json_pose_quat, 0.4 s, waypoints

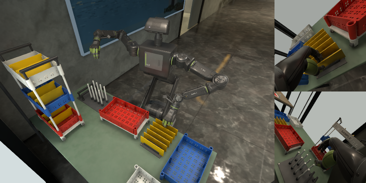R 278 -449 402, 35 17 -92, 83 39 39, 34, tips 15 22 124, 23 71 125, 6 72 125, -10 40 66, -21 39 60. L 406 268 71, 5 -1 -100, -99 14 -5, 16, tips 15 -32 124, 24 -62 125, 6 -62 125, -10 -40 66, -21 -39 60. Base. Camera 1128 451 1002, -66 -39 -64, -50 87 -2
{"right": {"position": [0.278, -0.449, 0.402], "rotation": [0.106, 0.524, 0.828, 0.168], "gripper": 0.034, "thumb": [0.015, 0.022, 0.124], "index": [0.023, 0.071, 0.125], "middle": [0.006, 0.072, 0.125], "ring": [-0.010, 0.040, 0.066], "little": [-0.021, 0.039, 0.060]}, "left": {"position": [0.406, 0.268, 0.071], "rotation": [0.015, -0.654, 0.756, -0.019], "gripper": 0.016, "thumb": [0.015, -0.032, 0.124], "index": [0.024, -0.062, 0.125], "middle": [0.006, -0.062, 0.125], "ring": [-0.010, -0.040, 0.066], "little": [-0.021, -0.039, 0.060]}, "base": [0.000, 0.000, 0.000]}

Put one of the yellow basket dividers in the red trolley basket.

{"right": {"rotation": [0.105, 0.525, 0.828, 0.168], "index": [0.024, 0.071, 0.125], "little": [-0.022, 0.039, 0.060]}, "left": {"position": [0.407, 0.267, 0.070], "rotation": [0.020, -0.655, 0.755, -0.023], "gripper": 0.015, "ring": [-0.010, -0.040, 0.065]}}
